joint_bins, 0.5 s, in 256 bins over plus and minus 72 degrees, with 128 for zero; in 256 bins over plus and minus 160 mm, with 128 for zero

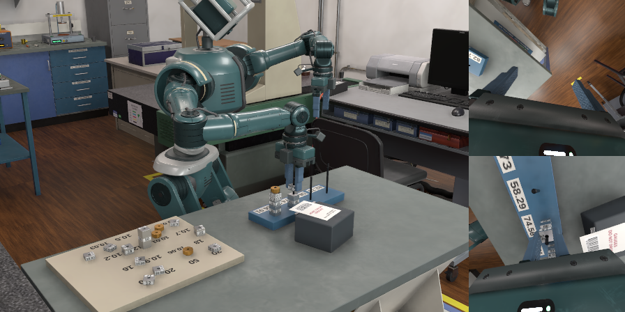R joints 78 59 -80 110 -96 92 -15, 428 -267 94, -1 0 -100, 91 -41 -1, 24. L joints 109 48 -95 118 -74 92 -110, 381 169 209, 0 0 -100, 0 100 0, 110. Torso joints 403. Base. Camera 879 -1665 678, -39 86 -32, 91 41 -1

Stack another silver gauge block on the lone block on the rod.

126 128 127 128 126 126 128 41 128 128 128 128 128 128 128 255 128 128 128 128
